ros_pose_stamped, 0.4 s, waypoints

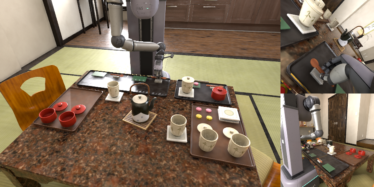R 137 100 370, 0 0 -100, 98 -17 0, 6, tips 13 28 104, 21 47 106, 5 47 106, -8 35 49. Base. Camera 1207 76 996, -81 -8 -58, -8 100 -3
pose: {position: {x: 0.1371, y: 0.0996, z: 0.3701}, orientation: {x: 0.766, y: 0.643, z: -0.002, w: 0.001}}
gripper: {position: 0.0062}
thumb: {thumb_x: 0.0126, thumb_y: 0.0283, thumb_z: 0.1043}
index: {index_x: 0.0206, index_y: 0.0468, index_z: 0.1059}
middle: {middle_x: 0.0048, middle_y: 0.0473, middle_z: 0.1056}
ring: {ring_x: -0.0083, ring_y: 0.0350, ring_z: 0.0490}
base: {forward: 0.0000, left: 0.0000, turn_left: 0.000}

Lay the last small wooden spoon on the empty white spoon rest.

pose: {position: {x: 0.1372, y: 0.0996, z: 0.3560}, orientation: {x: 0.766, y: 0.643, z: -0.002, w: 0.001}}
gripper: {position: 0.0000}
thumb: {thumb_x: 0.0134, thumb_y: 0.0353, thumb_z: 0.1020}
index: {index_x: 0.0196, index_y: 0.0425, index_z: 0.1045}
middle: {middle_x: 0.0046, middle_y: 0.0439, middle_z: 0.1042}
ring: {ring_x: -0.0082, ring_y: 0.0350, ring_z: 0.0489}
base: {forward: 0.0001, left: -0.0001, turn_left: 0.001}
